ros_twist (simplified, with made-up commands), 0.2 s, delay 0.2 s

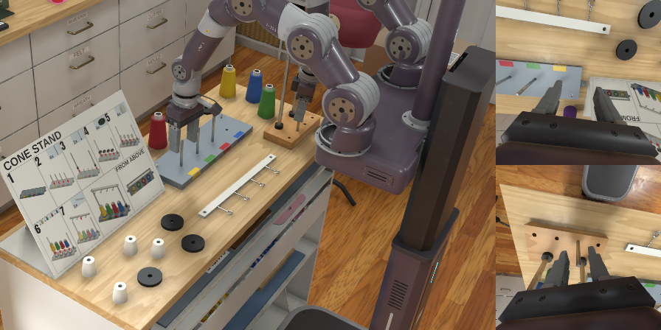R 347 -211 71, 9 3 -100, -34 94 0, 37. L 487 209 132, 1 1 -100, 10 100 1, 60. Base. Camera -371 1495 1188, 37 -72 -59, -85 -51 9

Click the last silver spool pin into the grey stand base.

right_twist: {linear: {x: 0.002, y: 0.002, z: 0.000}, angular: {x: 0.00, y: 0.00, z: 0.04}}
right_gripper: {position: 0.000}
left_twist: {linear: {x: 0.000, y: 0.000, z: 0.000}, angular: {x: 0.00, y: 0.00, z: 0.00}}
left_gripper: {position: 0.060}
cmd_vel: {linear: {x: 0.000, y: 0.000}, angular: {z: 0.00}}
